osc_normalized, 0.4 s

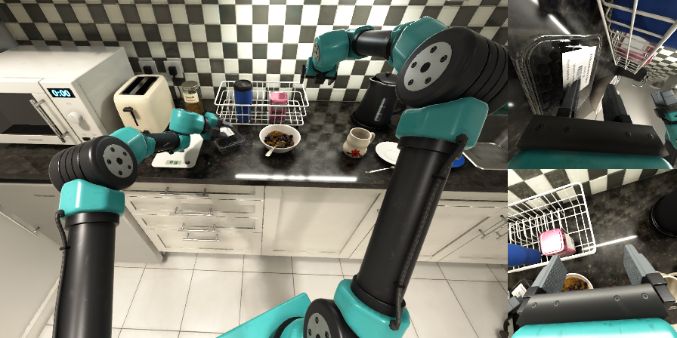R 694 -568 260, 59 -34 -73, -50 -86 0, 94. L 770 -220 72, 11 -85 -52, 7 -52 85, 38. Camera 43 -32 593, 65 -28 -71, -40 -92 0

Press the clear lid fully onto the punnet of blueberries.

[0.002, 0.002, 0.000, 0.000, 0.000, 0.000, -0.99, 0.002, 0.002, 0.153, 0.000, 0.000, 0.000, 0.10]
